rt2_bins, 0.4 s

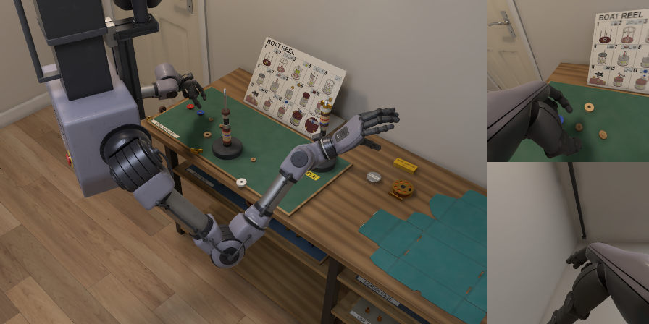R 684 -318 495, 92 -36 -18, 16 -9 98, 96, tips 15 -12 123, 26 105 124, 5 106 125, -16 106 122, -40 102 103. L 486 537 127, 34 -33 -88, -56 -82 9, 28, tips 15 -16 125, 23 -76 125, 5 -43 74, -11 -40 66, -27 -38 59. Base. Camera -134 -1170 1369, 32 68 -66, 90 -44 -1

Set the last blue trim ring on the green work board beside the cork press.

0 128 128 128 128 128 128 0 128 128 128 128 128 128 128 128 128 128 128 128 128 128 128 121 161 97 131 123 183 180 128 128 128 128 128 128 128 128 128 128 128 128 128 128 128 128 128 128
